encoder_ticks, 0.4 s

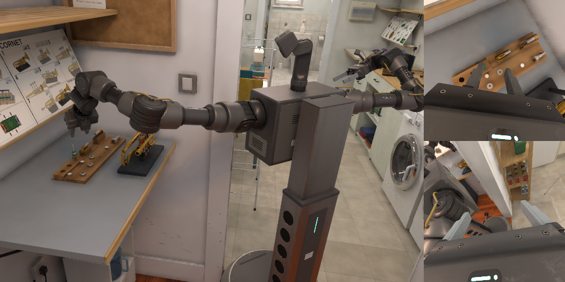R joints 88 124 -42 125 -61 77 -92, 197 -427 301, 32 81 -49, 87 -46 -18, 110. L joints 38 103 -26 71 -72 15 -101, 386 801 153, 56 9 -82, 17 -99 1, 46. Torso joints 715. Base. Camera -888 944 699, 78 -46 -43, -49 -87 5
3046,3457,1570,3468,1358,2925,999,110,2484,3223,1748,2850,1233,2220,897,46,715,0,0,2048

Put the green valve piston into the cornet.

3044,3458,1573,3466,1357,2927,999,110,2301,3186,1890,2737,1251,2216,845,46,714,0,0,2048
